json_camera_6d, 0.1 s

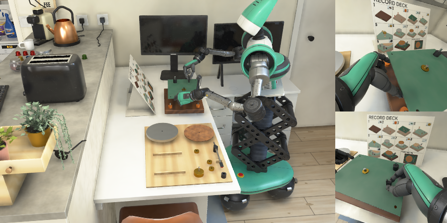R 146 -230 2227, -1 99 -11, -100 -1 -1, 0, tips 16 39 124, 16 55 125, 6 45 63, -10 43 56, -22 42 51. L 95 -74 2031, -1 24 97, 100 0 1, 67, tips 15 12 123, 16 -97 125, 6 -43 75, -10 -40 66, -21 -39 60. Base. Camera 1034, -2 -87 -49
{"right": {"position": [0.146, -0.230, 2.227], "rotation": [0.008, -0.111, -0.994, -1.000, -0.007, -0.008], "gripper": 0.000, "thumb": [0.016, 0.039, 0.124], "index": [0.016, 0.055, 0.125], "middle": [0.006, 0.045, 0.063], "ring": [-0.010, 0.043, 0.056], "little": [-0.022, 0.042, 0.051]}, "left": {"position": [0.095, -0.074, 2.031], "rotation": [-0.002, -0.970, 0.244, 1.000, 0.000, 0.011], "gripper": 0.067, "thumb": [0.015, 0.012, 0.123], "index": [0.016, -0.097, 0.125], "middle": [0.006, -0.043, 0.075], "ring": [-0.010, -0.040, 0.066], "little": [-0.021, -0.039, 0.060]}, "base": [0.000, 0.000, 0.000]}

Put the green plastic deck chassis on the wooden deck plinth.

{"right": {"position": [0.148, -0.216, 2.229], "rotation": [0.014, -0.111, -0.994, -1.000, -0.004, -0.014], "gripper": 0.000, "thumb": [0.022, 0.071, 0.108], "index": [0.023, 0.026, 0.108], "middle": [0.006, 0.045, 0.063], "ring": [-0.010, 0.043, 0.056], "little": [-0.021, 0.042, 0.051]}, "left": {"position": [0.099, -0.060, 2.033], "rotation": [-0.002, -0.970, 0.245, 1.000, 0.001, 0.010], "gripper": 0.067, "thumb": [0.015, 0.012, 0.123], "index": [0.017, -0.094, 0.127], "middle": [0.006, -0.043, 0.074], "ring": [-0.010, -0.040, 0.066], "little": [-0.021, -0.039, 0.060]}, "base": [0.000, 0.000, 0.000]}
